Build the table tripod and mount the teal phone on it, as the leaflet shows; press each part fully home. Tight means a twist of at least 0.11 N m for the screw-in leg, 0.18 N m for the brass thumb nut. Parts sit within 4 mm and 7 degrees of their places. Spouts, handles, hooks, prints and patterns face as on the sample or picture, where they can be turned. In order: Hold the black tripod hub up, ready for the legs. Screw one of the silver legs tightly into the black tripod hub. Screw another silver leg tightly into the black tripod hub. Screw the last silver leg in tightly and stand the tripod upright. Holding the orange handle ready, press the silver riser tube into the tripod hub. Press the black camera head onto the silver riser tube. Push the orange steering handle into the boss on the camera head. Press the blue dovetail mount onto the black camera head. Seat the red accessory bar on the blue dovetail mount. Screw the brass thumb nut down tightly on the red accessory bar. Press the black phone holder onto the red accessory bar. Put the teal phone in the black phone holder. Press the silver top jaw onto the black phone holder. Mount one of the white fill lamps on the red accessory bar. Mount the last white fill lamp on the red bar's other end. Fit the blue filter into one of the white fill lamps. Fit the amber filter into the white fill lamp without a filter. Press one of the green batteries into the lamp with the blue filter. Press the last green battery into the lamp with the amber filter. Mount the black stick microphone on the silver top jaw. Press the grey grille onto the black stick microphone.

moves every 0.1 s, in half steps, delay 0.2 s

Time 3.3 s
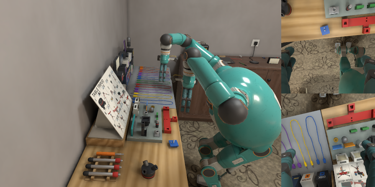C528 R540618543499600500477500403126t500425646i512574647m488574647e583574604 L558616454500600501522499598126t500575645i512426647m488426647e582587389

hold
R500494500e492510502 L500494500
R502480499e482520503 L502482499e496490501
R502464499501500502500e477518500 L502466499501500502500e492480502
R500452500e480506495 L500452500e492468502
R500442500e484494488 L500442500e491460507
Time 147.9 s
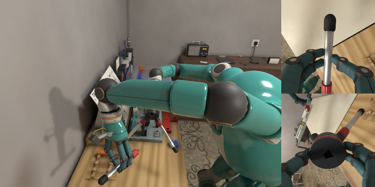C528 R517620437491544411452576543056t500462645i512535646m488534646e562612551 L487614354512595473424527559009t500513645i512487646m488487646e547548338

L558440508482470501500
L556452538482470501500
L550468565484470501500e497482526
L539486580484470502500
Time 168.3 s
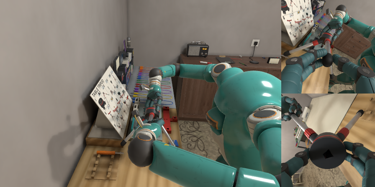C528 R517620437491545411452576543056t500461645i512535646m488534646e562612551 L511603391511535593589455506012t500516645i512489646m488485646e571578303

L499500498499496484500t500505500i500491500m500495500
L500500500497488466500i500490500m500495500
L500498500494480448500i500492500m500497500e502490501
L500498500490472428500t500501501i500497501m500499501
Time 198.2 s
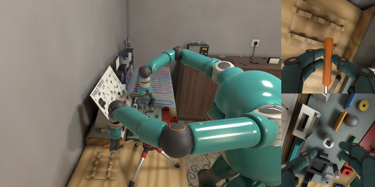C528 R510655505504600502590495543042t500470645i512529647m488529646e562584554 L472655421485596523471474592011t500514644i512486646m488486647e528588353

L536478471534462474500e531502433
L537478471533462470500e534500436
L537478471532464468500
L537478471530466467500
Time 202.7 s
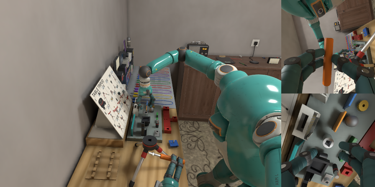C528 R510655505504600502590495543042t500470645i512529647m488529646e568583547 L533633375532490594474595519011t500514644i512486646m488486647e569597290

R502500529 L502500529 B500515500
R501500527e509488504 L501500527 B500513500
R501502525e509490504 L500500523 B500512500
R500500521e507496504 L502500520 B500510500
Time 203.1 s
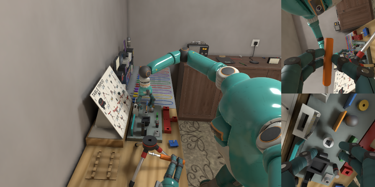C528 R510655505504600502590495543042t500470645i512529647m488529646e571583542 L534633375532490594474595519011t500514644i512486646m488486646e567598284

R503502518 L501500518 B500509500
R501498512 L500498515 B500507500
R500496508 L500496508 B500505500
hold
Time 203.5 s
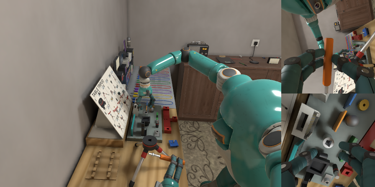C528 R510655505504600502590495543042t500470645i512529647m488529646e572582539 L533633375532490594474595519011t500514644i512486646m488486646e565599281

hold
hold
hold
hold
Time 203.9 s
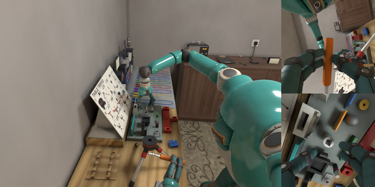C528 R510655505504600502590495543042t500470645i512529647m488529646e573581538 L533633375532490594474595519011t500514644i512486646m488486646e565599279

R501520502
R499540504498500501500
R501548502
R502544501
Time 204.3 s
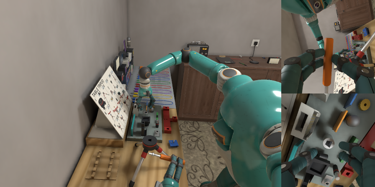C528 R510658505504600502590495543042t500470645i512529647m488529646e573582538 L534633375532490594474595519011t500514644i512486646m488486646e565599280

R502538501
R501530502
R500516500
hold
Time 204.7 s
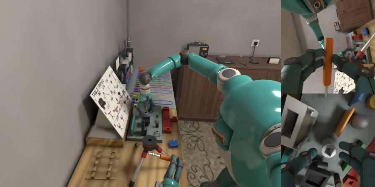C528 R510667505504600502590496543042t500470645i512529647m488529646e572586538 L534633375532490594474595519011t500514644i512486646m488486646e565599280

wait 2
Rt500504500i500495500m500495500
Lt500471484i500528484
Rt500504500i500495500
Rt500504500i500495500m500495500
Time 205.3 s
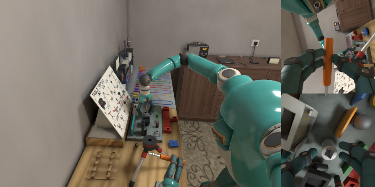C528 R510668505504600502590496543041t500470645i512528647m488528646e571586538 L533633375532490594474595519011t500514644i512486646m488486646e565599280

Rt500504500i500495500m500496500
Rt500504500i500495500m500495500
Rt500504500i500495500m500495500
Rt500504500i500495500m500496500
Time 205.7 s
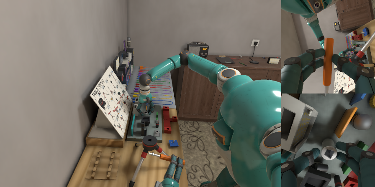C528 R510668505504600502590496543029t500476645i512522647m488522646e571586538 L533633375532490594474595519011t500514644i512487646m488487646e565599280

Rt500499500i500500499m500495500
Rt500505498i500495498m500496498
Rt500519492i500484494m500486494
Rt500531484i500476490m500478490
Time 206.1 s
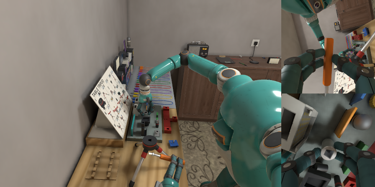C528 R510668505504600502590496543024t500478645i512519647m488519647e571586538 L534633375532490594474595519011t500514644i512487646m488487646e565599280

R500490500t500525489i500481493m500483493
R500472500
R498446494
R499422484
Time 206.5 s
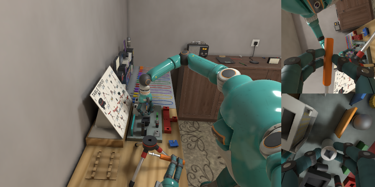C528 R510667505504600502590496543019t500480644i512518646m488517645e571586538 L533633375532490594474595519011t500514644i512487646m488487646e565599280

R500412465t500526488i500478491m500480492
R502418441t500529485i500475489m500478490
R503428424t500532482i500473487m500475488e471474477
R503436414e465474472
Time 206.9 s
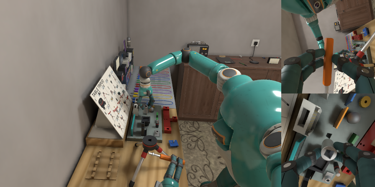C528 R510653502504600502590496543020t500480644i512518646m488517646e572581538 L534633375532490594474595519011t500514644i512487646m488487646e565599280

R504442410
R502450406
R502452404
R503454401
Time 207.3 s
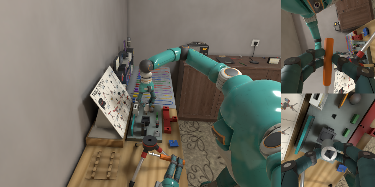C528 R511638484504600502590496543019t500481644i512518646m488517645e566576532 L533633375532490594474595519011t500514644i512487646m488487646e565599280

R503458401
R503462399e452478441
R503464399501500502500
R503464399
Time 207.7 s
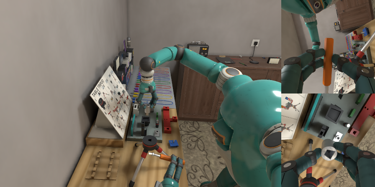C528 R512629463504600502590496543019t500481644i512518646m488517645e555574522 L533633375532490594474595519011t500514644i512487646m488487646e565599280

R504466397
R504468397
R505474399
R503478399
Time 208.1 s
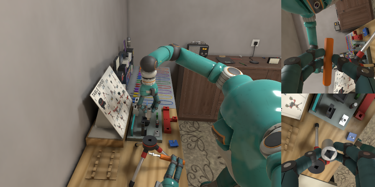C528 R512621441503600502590496543019t500481644i512518646m488517645e545569507 L534633375532490594474595519011t500514644i512487646m488487646e565599280

R503490408e478486423
R503508429 Lm500530483
R502524456
R499530484
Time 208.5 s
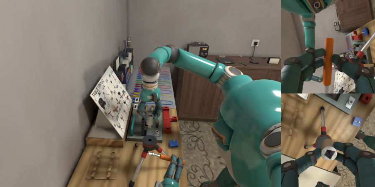C528 R513617420503600503590496543019t500481644i512518646m488517645e538566489 L533633375532490594474595519011t500514644i512487646m488487646e565599280

R499524498
R501510502498498501500
R500502500
hold
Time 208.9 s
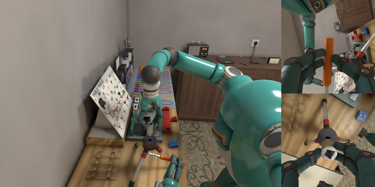C528 R513622414503600502590496543019t500481644i512518646m488517645e536568484 L533633375532490594474595519011t500514644i512487646m488487646e565599280

R500500500
R500506500499502498500
R501516502501504498500
R499524502501504496500
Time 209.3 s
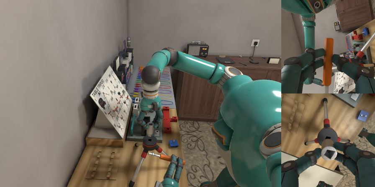C528 R513622414503600502590497544019t500481644i512518646m488517645e536568484 L533633375532490594474595519011t500514644i512487646m488487646e565599280

R498524501501504496500
R498520501
R500514500
R500512500
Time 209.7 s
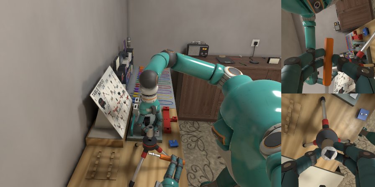C528 R513627414506600502591494541019t500481644i512518646m488517645e535571484 L533633375532490594474595519011t500514644i512487646m488487646e565599280

R500510500
R500508500
hold
hold
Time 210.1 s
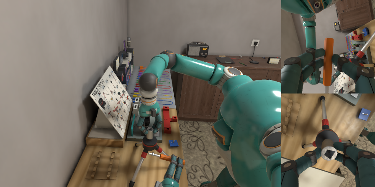C528 R513630415506600502591494541019t500481644i512518646m488517645e535572484 L533633375532490594474595519011t500514644i512487646m488487646e565599280

Rt500531484i500472487
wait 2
R500502500
R500506500
R500512500
R500512500
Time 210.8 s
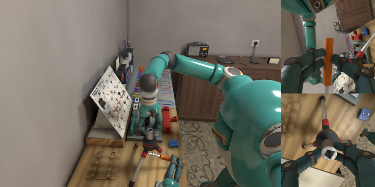C528 R513630415506600502591494541019t500481644i512518646m488517645e535573484 L533633375532490594474595519011t500514644i512487646m488487646e565599280

R500512500
R500512500
R500514500
R500514500
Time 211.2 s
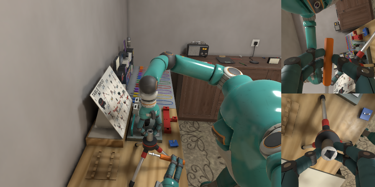C528 R513633414506600502591494541019t500481644i512518646m488517645e535574484 L534633375532490594474595519011t500514644i512487646m488487646e565599280

R500516500
R500520500
R501524502
R501530502t500532483i500473488m500475489
R499534502
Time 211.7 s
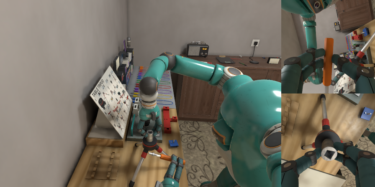C528 R513633414505600502591494541019t500481644i512518646m488516645e535575484 L534633375532490594474595519011t500514644i512487646m488487646e565599280

R498500501
hold
hold
hold
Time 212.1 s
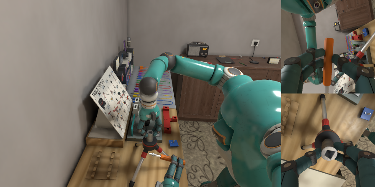C528 R513633414506600502591494541019t500481644i512518646m488517645e535575484 L534633375532490594474595519011t500514644i512487646m488487646e565600280

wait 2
R501502502
hold
R501500502499500498500
R501502502t500524489i500479492m500480492
Rt500509497i500492498m500493498
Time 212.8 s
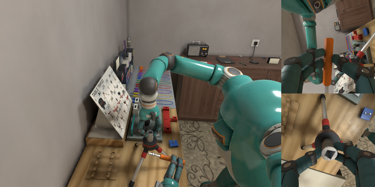C528 R513634414506600502591494541019t500482644i512518646m488517646e535575484 L534633375532490594474595519011t500514644i512487646m488487646e565599279

Rt500499500i500501500m500501500
Rt500498500i500502500m500502500
Rt500497500i500503500m500503500
Rt500497500i500504500m500504500
Rt500492501i500509500m500510500
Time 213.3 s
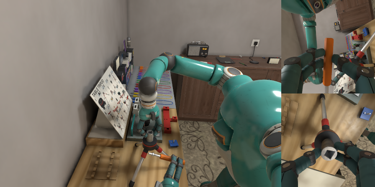C528 R513634414507600502591493541024t500479644i512520646m488519646e535575484 L534633375532490594474595519011t500514644i512487646m488487646e565599280

Rt500491501i500507500
Rt500495501
Ri500502500
hold
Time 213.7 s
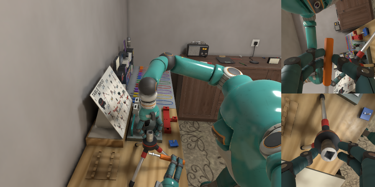C528 R513634415507600502591493541039t500471645i512528646m488527646e535575484 L534633375532490594474595519011t500514644i512487646m488487646e565599280

hold
R500478500t500499500
R500460506t500495500i500505500m500504500
R500460535501502502500t500489500i500511500m500510500
R497478571500506500500
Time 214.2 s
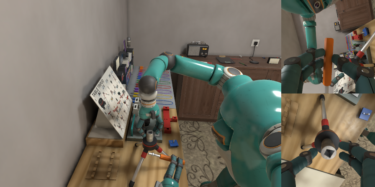C528 R513631415506600502591493541041t500470645i512529646m488529646e535574484 L533633375532490594474595519011t500514644i512487646m488487646e565599280

R495498593500514500500
R495518599501520502500
R495528601501522502500
R497532601501522502500
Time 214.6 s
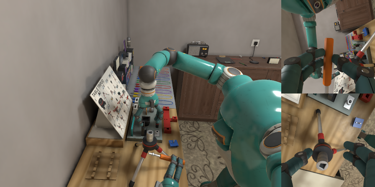C528 R512627430506600502594494535061t500460645i512539646m488538646e539572496 L533633375532490594474595519011t500514644i512487646m488487646e565599280

R497534601501524502500
R495536599501524502500e546508568
R496538597500524500500
R496538595501524502500
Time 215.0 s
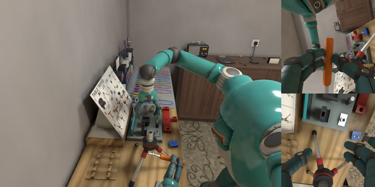C528 R511634452504600501598496518062t500460645i512539646m488539646e547575514 L533633375532490594474595519011t500514644i512487646m488487646e565599279

R496542597501522502500 L500502500
R496544595501522502500 Lt500471485i500528484
R496552588500518500500
R497558578500512500500
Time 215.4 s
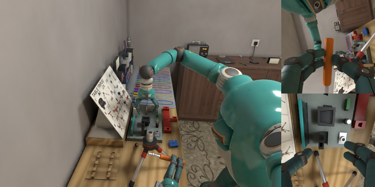C528 R510643472503600500600497501062t500460645i512539646m488539646e558577526 L533633375532490594474595519011t500514644i512487646m488487646e565599280

R500562550
R502562520502502501500e504514505
R501552504 Lt500469483i500527485
R501542498500500500500
